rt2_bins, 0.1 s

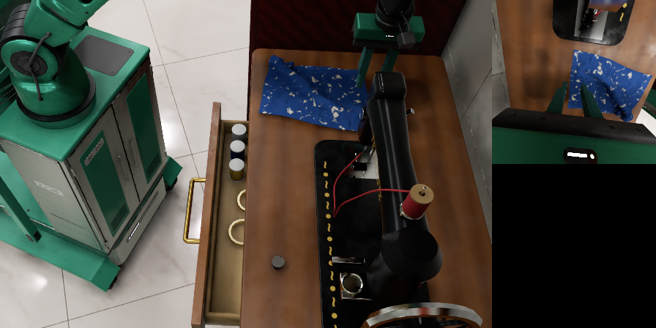R 928 196 901, -1 0 -100, -94 -35 1, 34. Camera 968 -622 1697, -21 52 -83, 92 40 2

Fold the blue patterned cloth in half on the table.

0 128 128 126 128 127 129 187
